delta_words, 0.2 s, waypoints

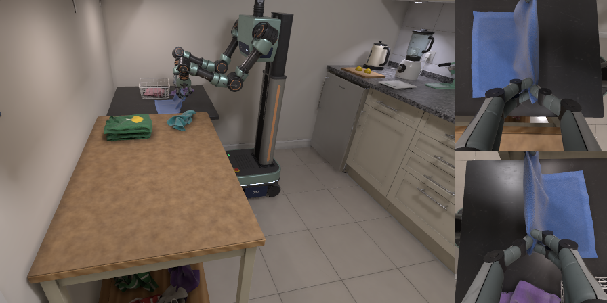R -296 559 1827, 11 91 -40, -96 0 -28, 0, tips 0 -5 145, 12 7 147, -12 10 144. L -252 561 1652, -9 91 40, 98 1 21, 0, tips 0 7 144, 12 -5 147, -12 -8 146. Base. Camera 632, 3 50 87, 100 -5 0

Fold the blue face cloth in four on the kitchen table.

R down 1 away 1 tipaway 1t500526483i500477488m500489495 L down 1 near 1 tipaway 0t500476486i500521488m500519490 B526486520
